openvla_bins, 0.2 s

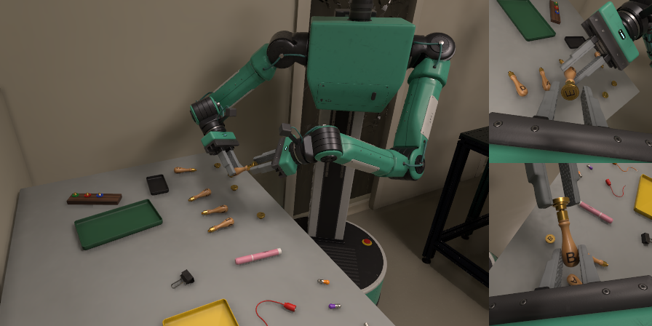R -29 22 1024, 44 87 -24, -55 5 -83, 23. L 35 5 982, -81 25 54, 25 -68 69, 32. Camera 642, 0 -88 -47

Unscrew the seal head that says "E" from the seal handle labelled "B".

128 128 128 128 128 128 1 128 128 128 78 143 161 73
